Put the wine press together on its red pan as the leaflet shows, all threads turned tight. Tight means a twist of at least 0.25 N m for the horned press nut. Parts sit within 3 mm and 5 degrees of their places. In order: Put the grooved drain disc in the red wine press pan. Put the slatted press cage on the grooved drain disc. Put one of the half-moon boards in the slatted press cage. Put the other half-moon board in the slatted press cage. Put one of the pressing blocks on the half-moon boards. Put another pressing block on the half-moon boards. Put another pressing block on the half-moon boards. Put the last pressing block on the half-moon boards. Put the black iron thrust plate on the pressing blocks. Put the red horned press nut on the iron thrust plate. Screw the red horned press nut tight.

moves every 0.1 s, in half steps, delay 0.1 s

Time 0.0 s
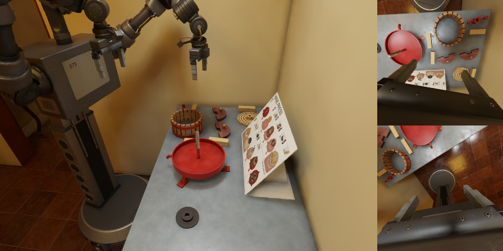C535 R418577463500600500459500409110e377494410 L503603505500600500541500591110e470522558

hold
B502500497
B508500488
B516500475
R504502495 L504502495 B525499462
L506504491 B532499450
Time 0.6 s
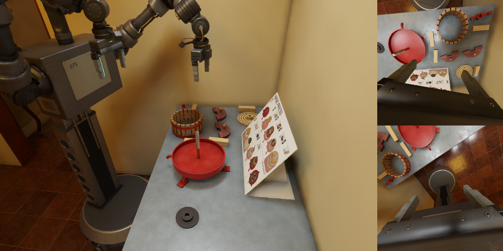C535 R420577457500600500453500412110e376494406 L507603494500600499547500588110e478522547

B538498441
R501500494 L501500494 B544497433
L498498497 B549497426
B551497424
B553496420
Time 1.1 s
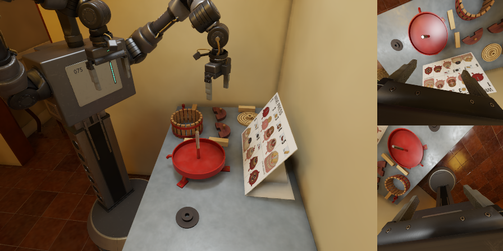C535 R427577428500600500433500426110e372494390 L520603442500600500567500574110e505522502

B552496420
B551496423
B548497427
B545497432
B539497441
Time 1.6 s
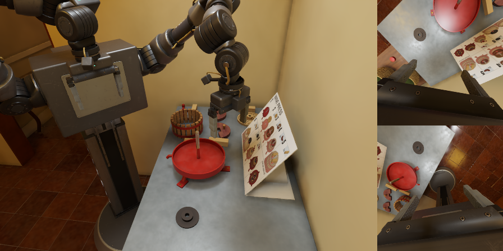C535 R425578395500600500415500447110e362494375 L519603384500600500585500553110e521522446

B534498450
B526499463
B518499474
R500498507 L500498507 B509499485
L502498509 B502499498
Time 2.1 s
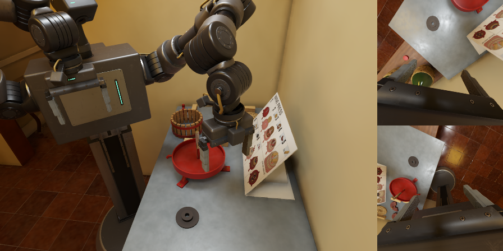C535 R422578381500600500409500458110e357494369 L514604357500600501591500542110e523522419

B500499507
B500499514
B500499522
R503502498 L502502499 B500499530
L501500502 B500499537
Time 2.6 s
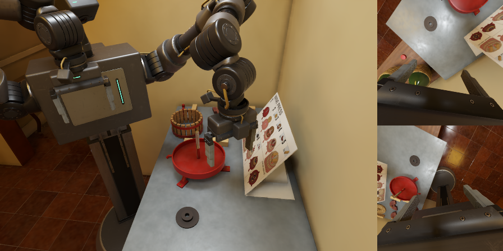C535 R426578383500600500412500453110e362494366 L520604365500600500588500547110e525522427

B500499544
L501498504 B500499551
B500499557
B500499562
B500499567
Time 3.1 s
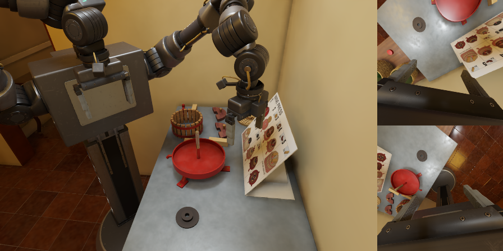C535 R440578390500600500422500437110e380494362 L535603391500600500578500563110e529522453

L501500502 B500499572
B500499577
R501498504 B500499580
B501499583
B501499585
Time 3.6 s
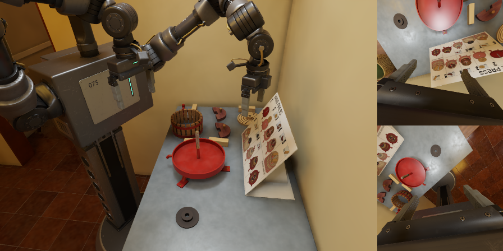C535 R456577405500600500443500418110e407494361 L547603432500600500557500582110e524522490

B501499586
B501499588
B501499588
B501499587
L498498501 B501499585
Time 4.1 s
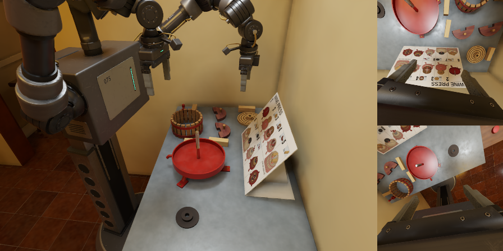C535 R470577427500600500471500404110e436494369 L548603480500600500529500596110e508522528

R499500498 B501499584
B501499582
B501499579
B501499575
L499500498 B501499570
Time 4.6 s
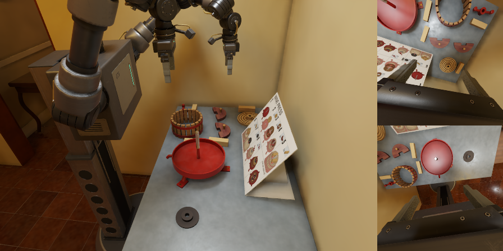C535 R475577449500600500500500400110e460494384 L534603523500600500500500600110e482522557

B501499565
B501499560
B501499553
B501499547
R500500497 L500500497 B500499541
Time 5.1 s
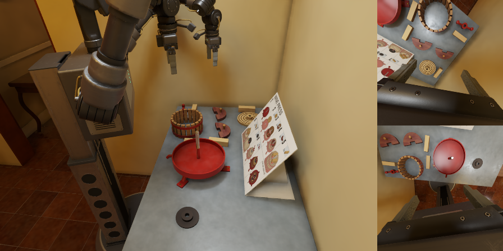C535 R475577466500600500521500402110e473494399 L517603550500600500479500598110e460522573

B500499534
B501499526
L500498497 B501499519
L503500498 B501499512
L503500498
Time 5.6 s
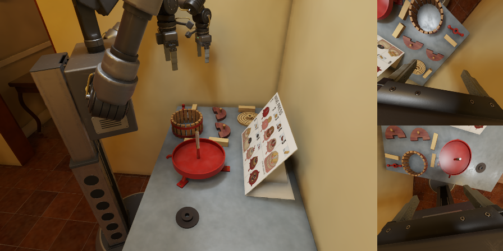C535 R474577472500600500530500405110e478494406 L509603561500600500470500595110e449522578

hold
R500500497
hold
hold
hold
R507510490 L506504488 B500500500
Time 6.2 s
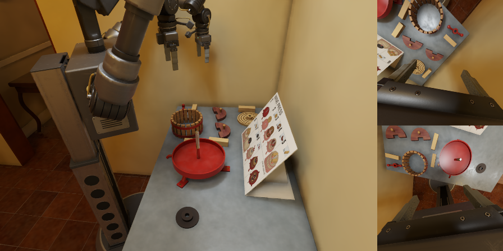C535 R474577472500600500530500405110e479494406 L509603560500600500470500595110e449522578

R517522477 L514510472
R533540455 L529520445
R546556435 L541528426
R553566424 L550534411
R556570422 L549534410e559520435
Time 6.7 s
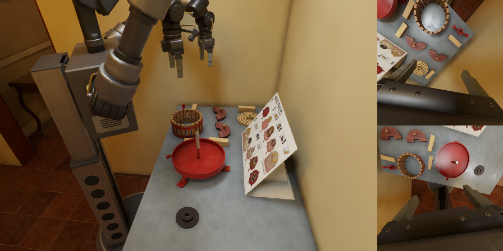C535 R481586463500600500530500405110e487499398 L515608549500600500470500595110e459526570

R556570425 L543530417e550518437
R554570426 L535524433
R551570426e537542446 L523518455
R551568426 L517510472
R547558434 L507504487
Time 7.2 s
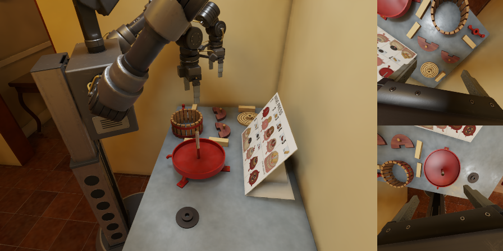C535 R496604444500600500530500405110e498510384 L524614532500600500470500595110e469530558

R540550444
R528536461
R517524477
R507510490
hold
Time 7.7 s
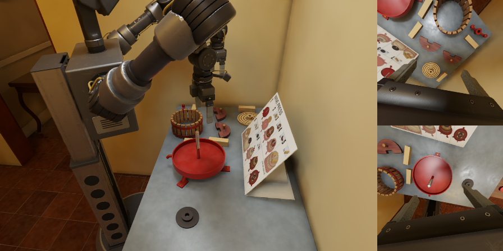C535 R504615433500600500530500405110e503518376 L525614531500600500470500595110e469530557

hold
hold
B501500496
B503500483
B506500466
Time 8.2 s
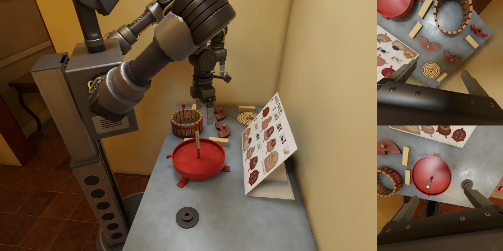C535 R503614431500600500528500404110e502518374 L527614529500600500472500596110e472530556

R502500496 L504500495 B508500450
R502502493 B510499441
B511499435
L500500497 B511499438
B510499443
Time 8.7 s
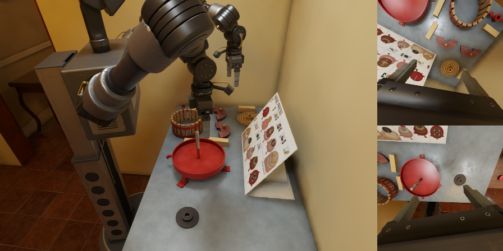C535 R501615409500600500507500400110e487518355 L545615500500600500493500600110e496530538

B508500455
L498500504 B504500472
hold
R499498506 L498498507
L496498505
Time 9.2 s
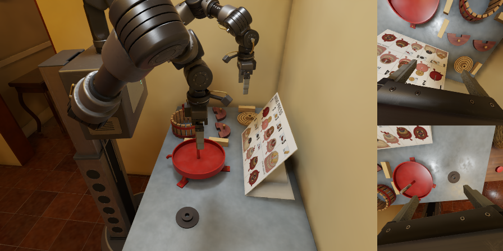C535 R498615401500600500498500400110e480518348 L550615488500600500502500600110e505530530

hold
hold
L504508505501510502460 B500500500
L508518517501524504460
L514532535502546509460
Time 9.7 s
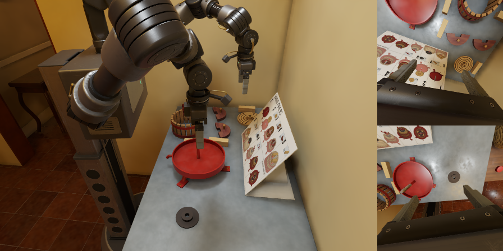C535 R498615401500600500498500400110e480518348 L550616489499600500509500600102e506531530

L519544548503564510460e516528498
L522554556504574512469
L525558559507578512500
L525556559508580511500e518540481
L526554558509580508500e521546484
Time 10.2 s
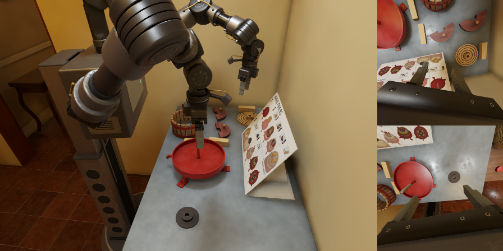C535 R498615401500600500498500400110e480518348 L556629503491599508566500576057e510539527

L526554558510578507500e519548488
L529554561512578506500e516542491
L529556561514580505500e516544501
L531554560514580502500e515546513
L531558560514580502500e512548526
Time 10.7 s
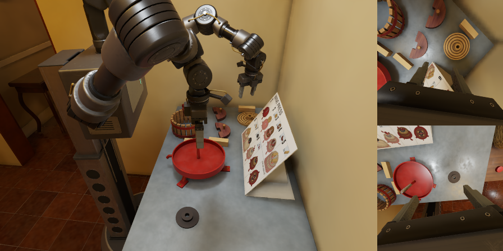C535 R498615401500600500498500400110e480518348 L563643518496597523599500516057e514550527

L532562559514578499500e509546536
L534570557513580497500e508550550
L532576556514580495500e506558561
L534582555512580493500e502568572
L534586552511578492500e493568580
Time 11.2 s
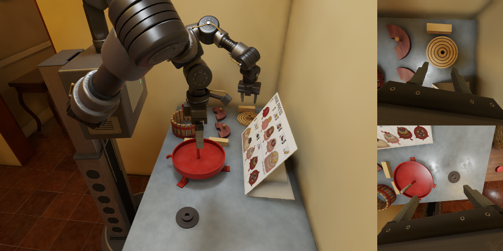C535 R498615401500600500498500400110e480518348 L571661532517594530587501450057e515564539

L531582547508570491500e488566580
Re500500500 L525572539506558491500e485564572
Re500502500 L515558523502538493500e487558553
L509540508501518494500e490546530
L504526499e496530511
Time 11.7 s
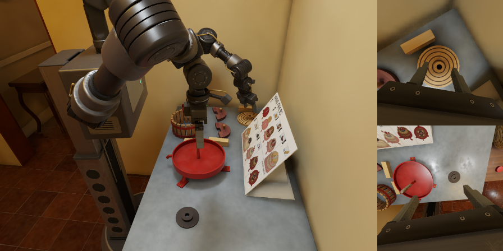C535 R498615402500600500498500400110e480518348 L576677541533591524559500419057e513579554

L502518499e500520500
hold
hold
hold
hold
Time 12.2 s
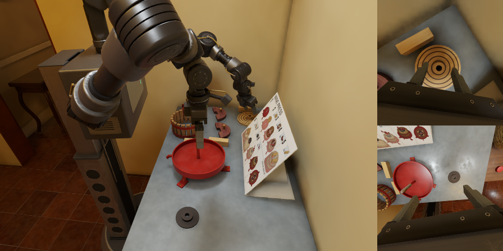C535 R498615401500600500498500400110e480518348 L577680541534591524558500419057e513582554

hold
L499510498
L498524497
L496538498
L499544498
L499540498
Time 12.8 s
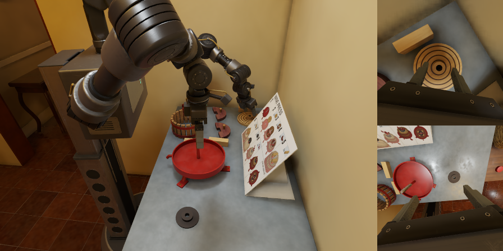C535 R498615401500600500498500400110e480518348 L576685540534591524558500419057e513586552

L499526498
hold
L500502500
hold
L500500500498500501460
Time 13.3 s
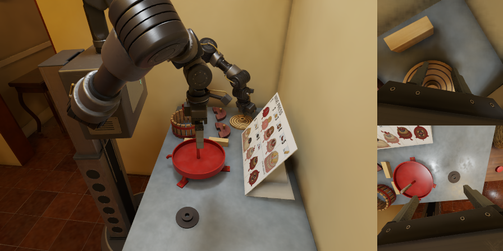C535 R498615401500600500498500400110e480518348 L576690540534591524558500419057e513589551

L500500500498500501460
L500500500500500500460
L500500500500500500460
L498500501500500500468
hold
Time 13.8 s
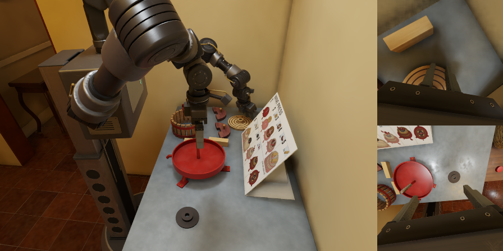C535 R498615401500600500498500400110e480518348 L576690540533591524558500419017e513589551

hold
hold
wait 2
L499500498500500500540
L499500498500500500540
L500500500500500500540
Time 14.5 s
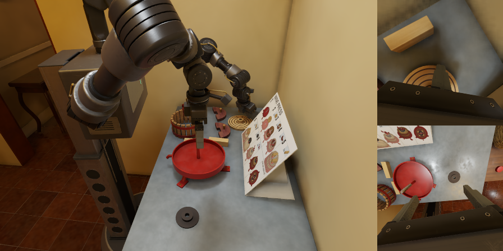C535 R498615401500600500498500400110e480518348 L576690540534591524558500419008e513589552

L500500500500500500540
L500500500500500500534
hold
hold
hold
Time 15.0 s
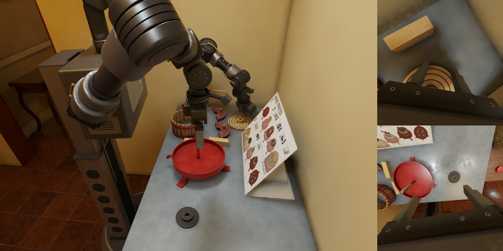C535 R498615401500600500498500400110e480518348 L576690540534591524558500419056e513589552

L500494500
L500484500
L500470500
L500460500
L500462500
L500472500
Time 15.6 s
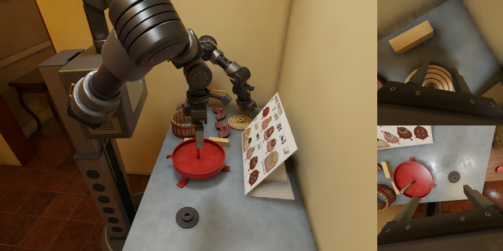C535 R498615401500600500498500400110e480518348 L576684540534591524558500419056e512584553

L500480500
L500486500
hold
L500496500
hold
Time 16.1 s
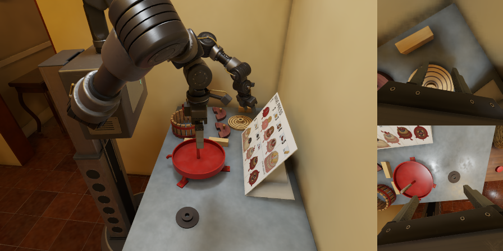C535 R498615401500600500498500400110e480518348 L576680540534591524558500419056e512582554

hold
hold
L489496496
L476492488
L455484477
L439480469
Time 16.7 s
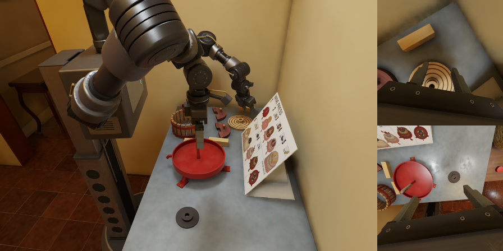C535 R498615401500600500498500400110e480518348 L572678538534591524558500419056e512580556

Re500498500 L436484469e498480507
L447494473503498500500
L468508484
L487520493
L497520500
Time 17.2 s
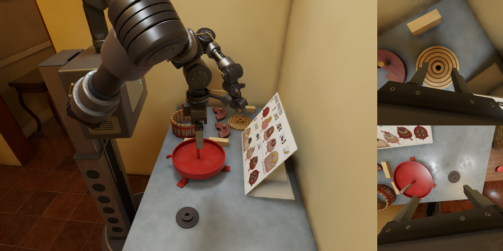C535 R498615401500600500498500400110e480518348 L561679532534591525559501419056e512579556

L500514500
L500506500
hold
hold
hold
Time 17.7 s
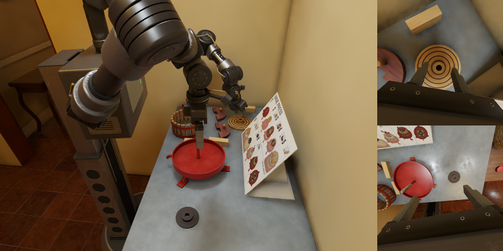C535 R498615401500600500498500400110e480518348 L561680532533591525559501419056e512580556

hold
L497512500498502501500
L496524498
L497538500
L500544497499500498500
L500538500
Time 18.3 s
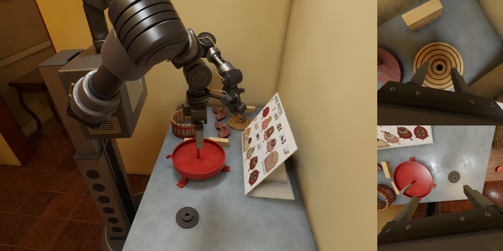C535 R498615401500600500498500400110e480518348 L561687532533591524558500419056e512585555

L500526500
hold
hold
hold
L500500500500500500460
L500500500500500500460
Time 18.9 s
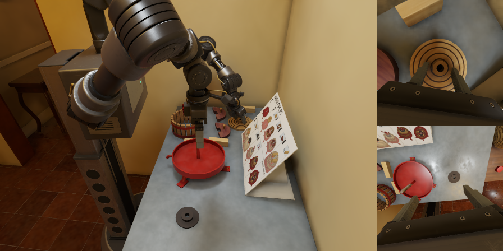C535 R498615401500600500498500400110e480518348 L561690532534591524558500419056e512587555

L500500500500500500460
hold
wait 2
L500500500500500500460
hold
hold
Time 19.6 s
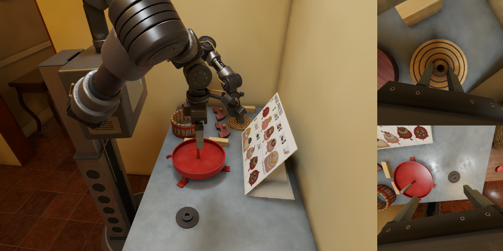C535 R498615401500600500498500400110e480518348 L561690532534591524558500419034e512587555

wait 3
L500482500
L499462498
L495430494500502500500
L487406487500506500500e499432516
L482388476500512500500e497420512
L475388467500514500500e495418506
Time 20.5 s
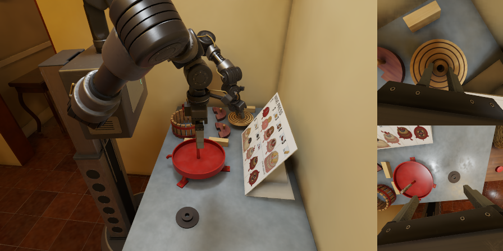C535 R499615401500600500498500400110e480518348 L559675530535591523556499417034e511575558

L467394457500518500500e492424503
L464398450500522500500e492424496
L454412437501528502500e495432484
L445426424501532502500e496422468
L434446414500536500500e499434456
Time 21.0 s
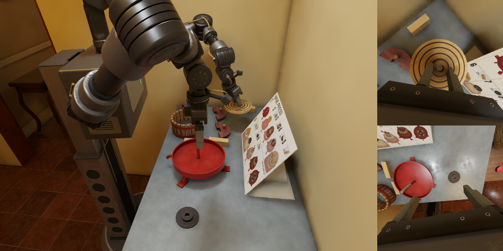C535 R498615402500600500498500400110e480518348 L550651517538591516539500408034e509556556

L431458409500538500500e501446452
L427464405500542500500
L428466406500542500500
L427468405500542500500
L427466405500540500500
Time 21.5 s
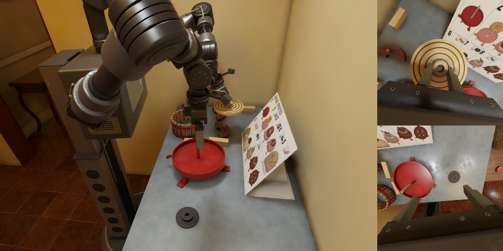C535 R498615402500600500498500400110e480518348 L531640492542591501502500400034e510545543

L427466405500540503500
L424464404500540503500e493462428
L426466406500540500500e490462424
L427470407500542500500e487468420
L424474404500542500500e488474421
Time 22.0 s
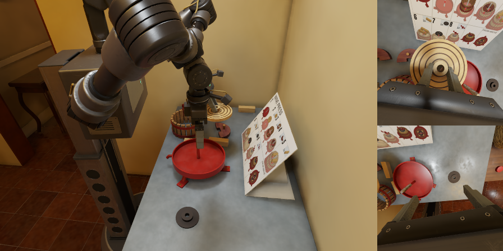C535 R498615401500600500498500400110e480518348 L515632470540591488471500404034e509537524

L426478406498542501500e485480424
L428484409498540501500
L434488417500536500500
L451502439499526498500
L469518463499516498500
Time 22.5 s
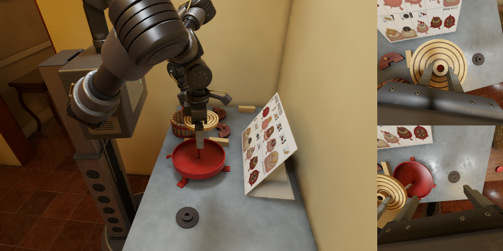C535 R498615401500600500498500400110e480518348 L498628448533591476441500419034e506534505

L486524485498508501500
L498520497
L501514502
L498512501
L498508501
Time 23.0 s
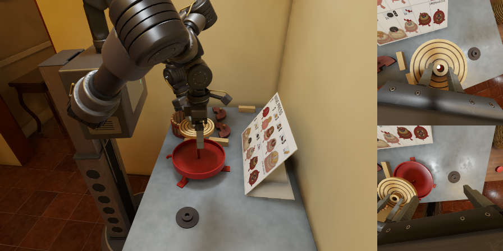C535 R499615402500600500498500400110e480518348 L495633445532591473437499422034e507538502

hold
hold
hold
L501508502
L502518503500498497500
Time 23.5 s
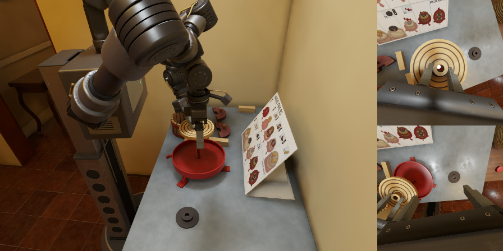C535 R498615401500600500498500400110e480518348 L495634445532591473437499422034e508539502

L501528502
L501534502
L500554500
L500572500
L498584501e516574478
